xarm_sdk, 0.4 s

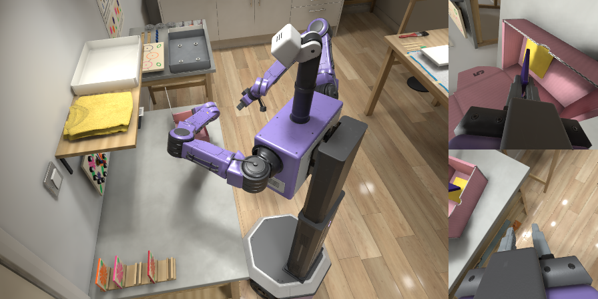R 480 -241 123, 57 -1 -82, -3 -100 0, 34. L 630 -14 109, 72 -8 -69, -61 39 -69, 11. Base. Camera -260 745 1150, 45 -50 -74, -78 -62 -6
right.set_servo_cartesian([480.1, -241.3, 122.8, -179.9, -35.1, -1.6])
right.set_gripper_position(303)
left.set_servo_cartesian([629.8, -13.9, 109.2, -134.7, 13.2, -109.4])
left.set_gripper_position(103)
base.move(0.0, 0.0, 0.0)

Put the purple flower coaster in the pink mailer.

right.set_servo_cartesian([480.0, -241.2, 122.9, -179.8, -35.1, -1.5])
left.set_servo_cartesian([658.3, -27.6, 70.2, -133.5, 14.0, -111.1])
left.set_gripper_position(0)
base.move(0.2, 0.0, 0.0)
